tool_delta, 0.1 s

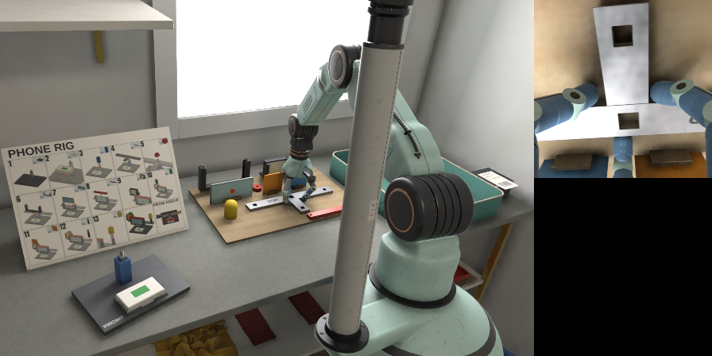R 151 747 1244, 0 100 0, -100 0 10, 50, tips 0 -31 146, 30 17 147, -28 16 147. Base. Camera 772, 4 48 88, 100 -8 0

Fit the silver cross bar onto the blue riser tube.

R499500501500500500494t500503499i493497499m505497499 B500500500
